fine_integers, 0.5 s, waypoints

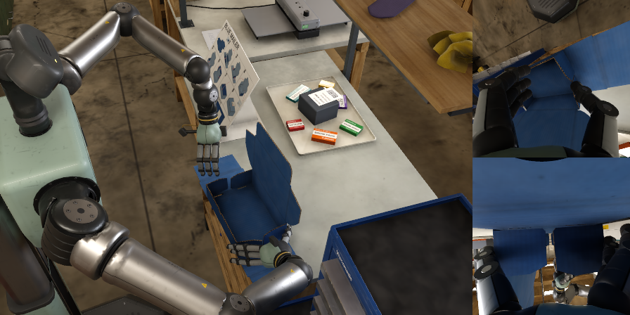R 538 -137 32, -4 88 -48, -100 -5 -1, 126, tips 0 -98 131, 23 102 129, 0 90 139, -23 99 132. L 486 109 146, -9 -37 -93, 53 77 -36, 66, tips 0 42 145, 23 -41 147, 0 -41 146, -23 -41 146. Base. Camera 157 -859 1225, 27 64 -72, 92 -40 -1
53801,-13721,3162,-16150,15254,9507,12610,0,-9789,13058,2303,10179,12888,0,8983,13870,-2303,9930,13219,48569,10863,14584,8742,29389,-5978,6566,0,4191,14468,2303,-4119,14666,0,-4145,14648,-2303,-4077,14639,0,0,0

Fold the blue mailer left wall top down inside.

53630,-13512,2690,-16014,15247,9666,12610,0,-9323,13428,2303,10216,12898,0,8532,14148,-2303,9542,13537,49211,18931,14977,-93,30948,-5526,6604,0,4238,14427,2303,-4086,14664,0,-4193,14648,-2303,-4112,14641,2,-1,4
